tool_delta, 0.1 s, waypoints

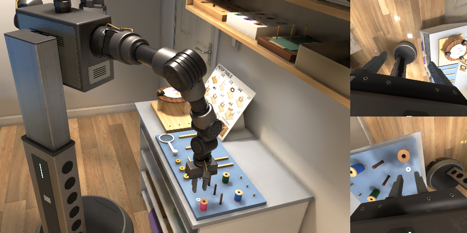R 133 848 926, 0 100 0, -95 0 -32, 31. L -412 431 1725, 0 100 0, 99 0 -13, 110. Base. Camera 930, 2 50 87, 100 -5 0

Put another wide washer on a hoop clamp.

R500498527500499500500 B500500499
